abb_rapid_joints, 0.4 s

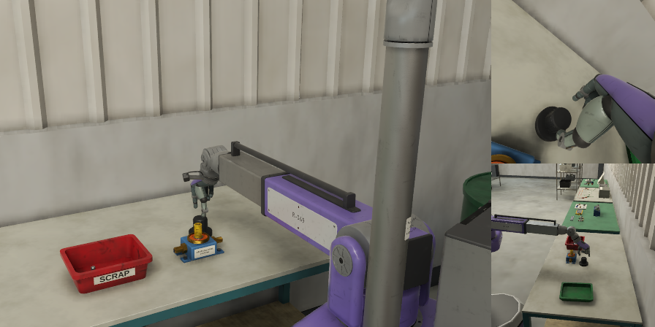R joints 19 88 229 -4 -51 6, 829 -263 89, 0 0 -100, 92 -40 0, 38, tips 15 8 122, 15 87 123, 6 36 87, -9 31 78, -19 32 70. Torso joints 664. Camera -368 817 759, 65 -70 -31, -73 -68 1
MoveAbsJ [19.0,88.1,228.8,-3.8,-51.1,6.1], vmax, fine, tool0;
g_MoveTo 37.9;
Set_thumb [15.1,8.4,122.0];
Set_index [15.5,86.7,122.6];
Set_middle [6.5,35.9,86.6];
Set_ring [-8.7,31.3,78.3];
Set_little [-18.5,32.1,70.3];
Set_torso [664.5];

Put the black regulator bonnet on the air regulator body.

MoveAbsJ [19.1,84.8,230.2,-3.9,-47.8,6.4], vmax, fine, tool0;
g_MoveTo 26.9;
Set_thumb [15.1,16.6,122.0];
Set_index [15.5,77.1,122.7];
Set_middle [6.5,36.0,86.8];
Set_ring [-8.3,31.1,78.2];
Set_little [-17.3,32.5,70.0];
